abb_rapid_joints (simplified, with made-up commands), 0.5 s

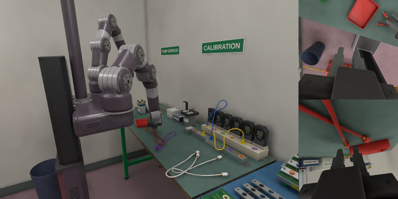R joints -40 55 55 57 146 38 10, 397 201 41, 28 70 -66, -92 38 1, 23. L joints 42 15 7 125 0 34 -36, 294 397 303, 0 0 -100, 10 -99 0, 23. Torso joints 819. Base. Camera -95 -831 533, 40 88 -25, 90 -42 -5
T_ROB_R: MoveAbsJ [-40.4,55.0,55.2,57.3,145.5,38.2,10.3], v10, fine, tool0;
T_ROB_R: g_MoveTo 22.7;
T_ROB_L: MoveAbsJ [41.6,14.6,6.5,124.5,0.3,34.2,-36.1], v10, fine, tool0;
T_ROB_L: g_MoveTo 22.8;
Set_torso [818.9];
Set_base [0.0,0.0,0.0];

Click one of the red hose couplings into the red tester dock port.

T_ROB_R: MoveAbsJ [-41.3,62.8,51.0,51.1,145.2,36.4,11.8], v80, fine, tool0;
